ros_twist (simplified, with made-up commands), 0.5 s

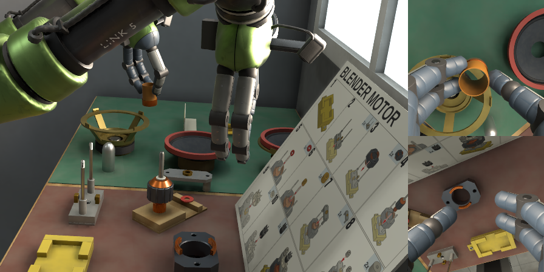R 657 -169 217, 4 2 -100, -27 -96 -3, 36, tips 0 -27 145, 12 26 147, -12 26 147. L 517 307 139, 21 18 -96, 67 -74 0, 20, tips 0 19 145, 12 -17 147, -12 -19 147. Base. Camera 602 -754 437, 3 94 -35, 100 0 7

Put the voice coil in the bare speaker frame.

right_twist: {linear: {x: -0.001, y: 0.000, z: 0.000}, angular: {x: 0.00, y: 0.00, z: 0.00}}
right_gripper: {position: 0.036}
right_thumb: {thumb_x: 0.000, thumb_y: 0.000, thumb_z: 0.000}
right_index: {index_x: 0.000, index_y: 0.000, index_z: 0.000}
right_middle: {middle_x: 0.000, middle_y: 0.000, middle_z: 0.000}
left_twist: {linear: {x: -0.076, y: -0.012, z: -0.020}, angular: {x: 0.01, y: -0.02, z: -0.06}}
left_gripper: {position: 0.005}
left_thumb: {thumb_x: 0.000, thumb_y: 0.000, thumb_z: 0.000}
left_index: {index_x: 0.000, index_y: 0.000, index_z: 0.000}
left_middle: {middle_x: 0.000, middle_y: 0.000, middle_z: 0.000}
cmd_vel: {linear: {x: 0.000, y: 0.000}, angular: {z: 0.000}}
